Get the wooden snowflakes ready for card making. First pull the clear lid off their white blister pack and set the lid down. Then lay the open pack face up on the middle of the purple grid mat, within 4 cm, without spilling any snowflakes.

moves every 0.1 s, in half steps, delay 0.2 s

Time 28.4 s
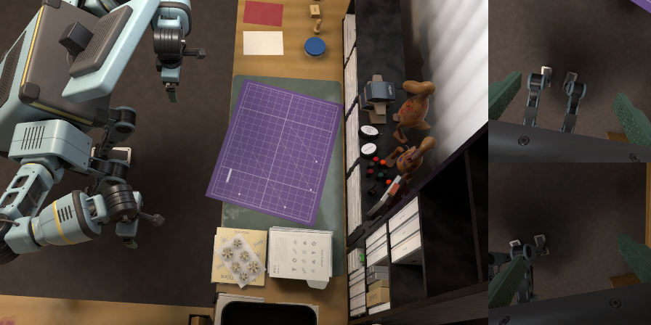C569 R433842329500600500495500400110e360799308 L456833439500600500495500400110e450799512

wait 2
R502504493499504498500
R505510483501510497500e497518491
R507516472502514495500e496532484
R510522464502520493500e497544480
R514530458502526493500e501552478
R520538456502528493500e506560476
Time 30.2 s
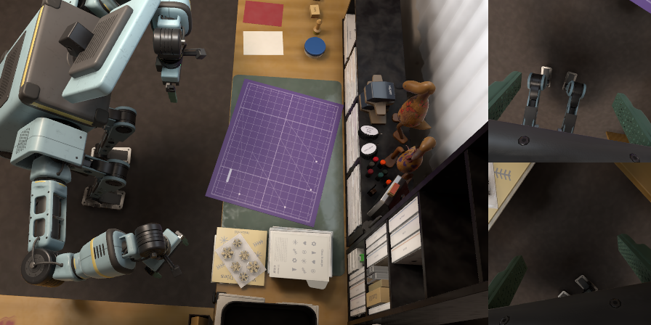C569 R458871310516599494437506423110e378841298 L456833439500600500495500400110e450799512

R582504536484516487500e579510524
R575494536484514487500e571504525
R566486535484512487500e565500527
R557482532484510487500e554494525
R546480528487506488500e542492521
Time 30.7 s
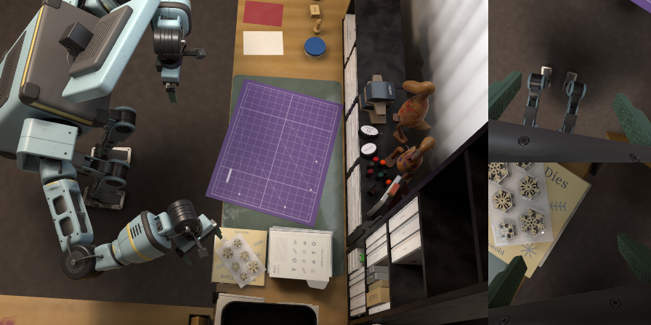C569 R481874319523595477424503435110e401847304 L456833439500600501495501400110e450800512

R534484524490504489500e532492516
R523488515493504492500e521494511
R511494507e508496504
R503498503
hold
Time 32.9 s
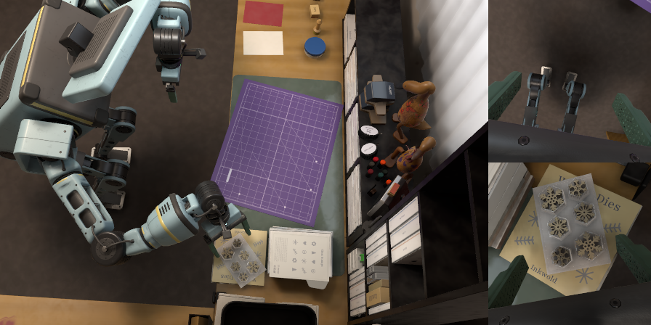C569 R502875321530586459419500441106e417847313 L456833439500600500495500400110e450800512

R515532477
R507530489
R503522497
R500516500
R500510500
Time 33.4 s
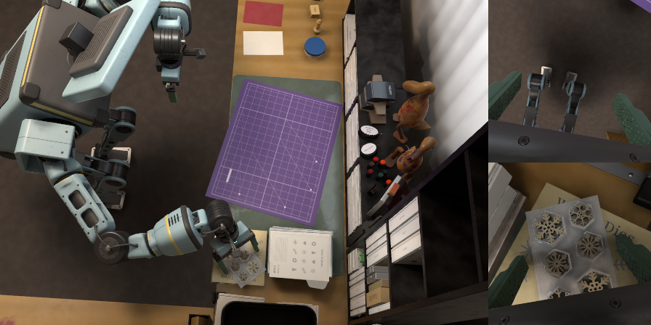C569 R507883311530586459419500441106e418850314 L456833439500600500495500400110e450800512

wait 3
R500508500
hold
R500508500500500500496
hold
R500508500503500501496
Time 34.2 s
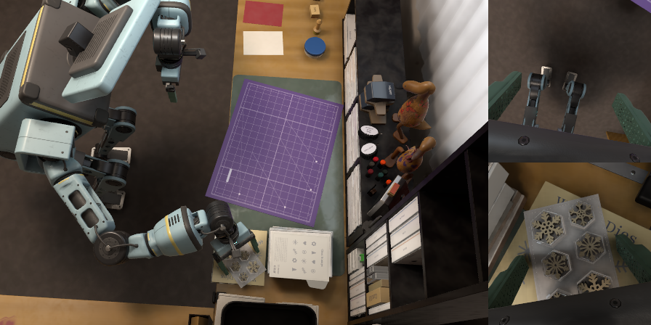C569 R508884311531585458419500441106e418850314 L455833439500600500495500400110e450800512

R500508500503500501496
R501508502501500502496
R501508502500500500496
R501508502500500500496
R500508500
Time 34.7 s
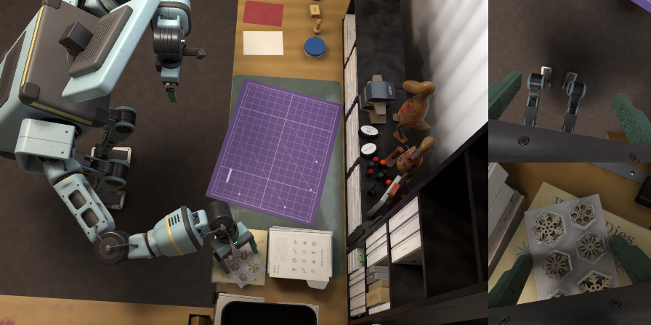C569 R508884311530585458419500442096e418850314 L455833439500600500495500400110e450800512

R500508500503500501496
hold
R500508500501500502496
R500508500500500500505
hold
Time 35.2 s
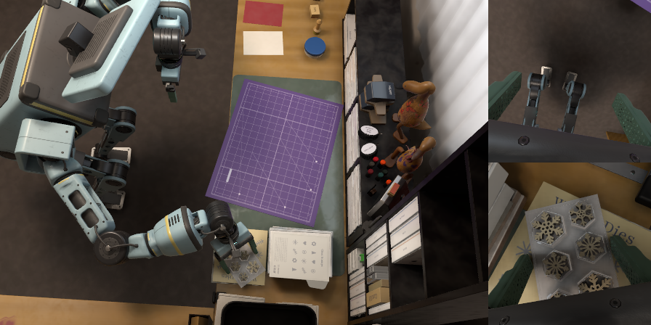C569 R508884311530586458419500442094e418850314 L455833439500600500495500400110e450800512

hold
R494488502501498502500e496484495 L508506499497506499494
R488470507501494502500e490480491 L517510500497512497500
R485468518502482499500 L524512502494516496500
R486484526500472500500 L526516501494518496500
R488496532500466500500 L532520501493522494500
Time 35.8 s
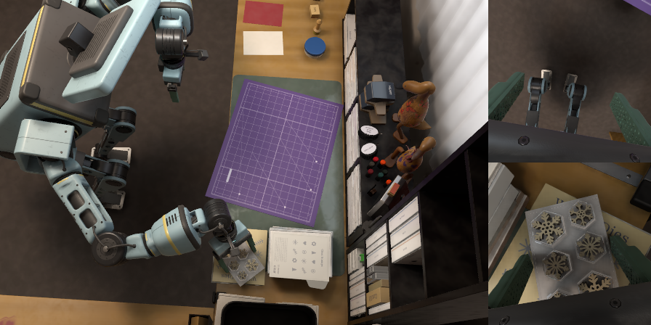C569 R506880312532586459421500438094e417848313 L458835439502600499489499401104e450801513

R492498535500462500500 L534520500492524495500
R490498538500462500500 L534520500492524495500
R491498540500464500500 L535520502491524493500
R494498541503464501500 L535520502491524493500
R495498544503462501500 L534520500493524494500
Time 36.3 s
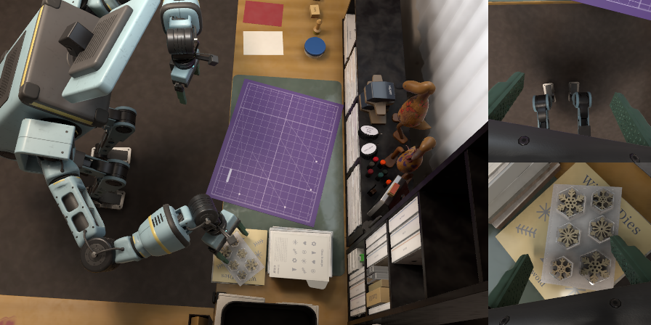C569 R503879322544585472446500416094e410848309 L467840439505599490468493406104e453807516

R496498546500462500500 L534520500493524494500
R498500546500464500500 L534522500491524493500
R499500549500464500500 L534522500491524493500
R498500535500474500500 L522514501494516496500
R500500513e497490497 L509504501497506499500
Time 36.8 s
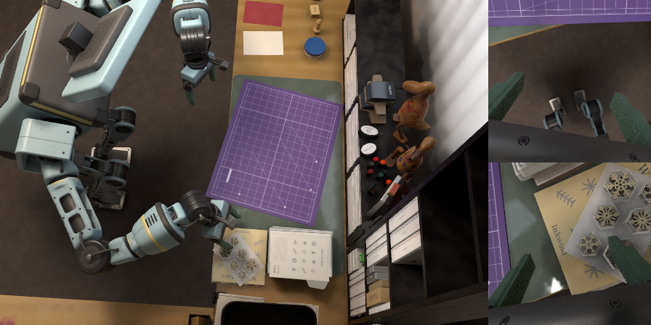C569 R502879334550586489479500402089e407848307 L476846439508598481446488417104e455815521

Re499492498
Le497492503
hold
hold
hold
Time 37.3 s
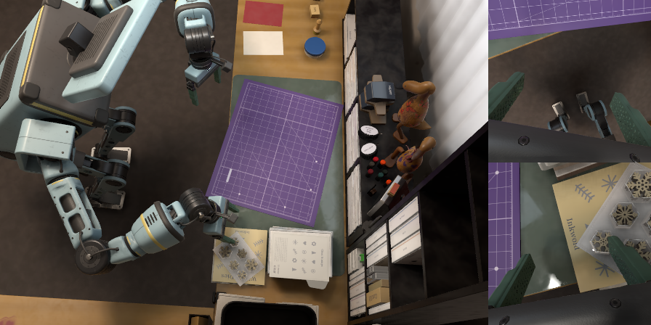C569 R502878337551586493487500401089e407847307 L479847439508597479441488420104e455817522

R503500490500508500517 L500500500
R504498482500518500500
R504498471500528500500
R506500464500534500500
R507500461500536500500
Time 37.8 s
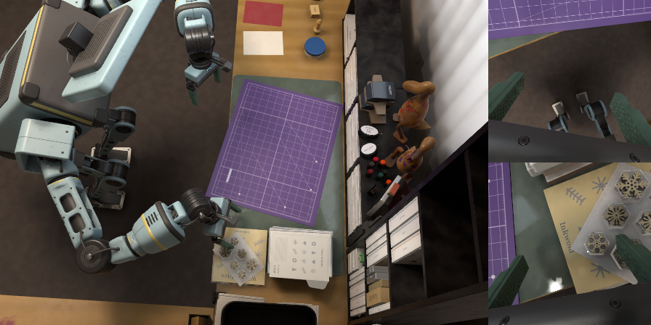C569 R502878335550586489478500402106e407847307 L479847439508597479441488420104e455816522

R506498459500538500500
R507498461500538500500
R505500462500538500500
R504500460498538501500
R504500460498536501500
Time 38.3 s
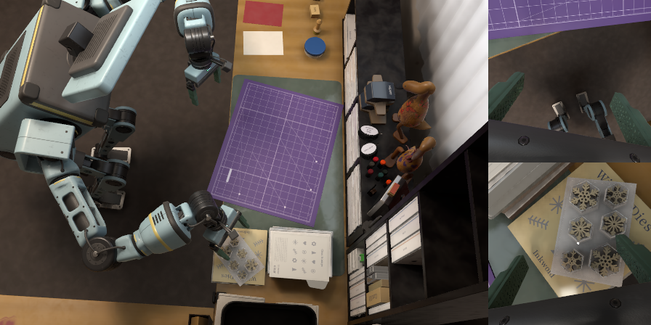C569 R504878324543586472445500416106e411848309 L479847439508597479441488420104e455816522

R506502464500534500500e517494511
R505506468500530500500
R505522475500520500500
R507538485
R505534492
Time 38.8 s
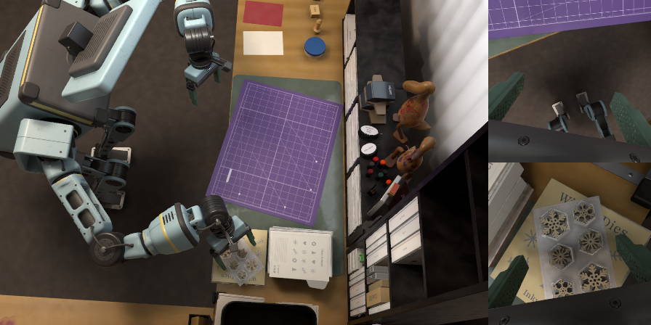C569 R505879314532586460422500438106e416847313 L479847439508597479441488420104e455816522

R501520497
R500510500
R500510500500500500500
hold
hold
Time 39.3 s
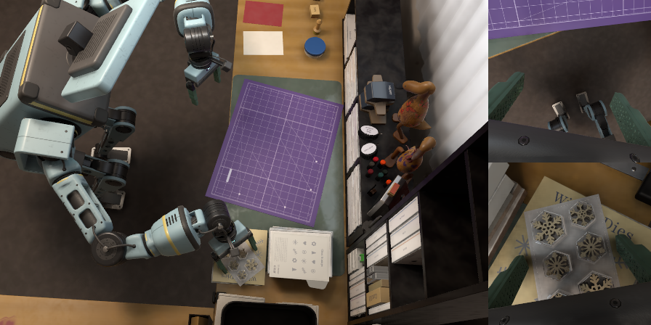C569 R506884312532586459421500439106e416849313 L478847439508597479441488420104e455816522

R500508500 L502500499
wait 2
R500506500500500500496
hold
R500508500503500501496
hold
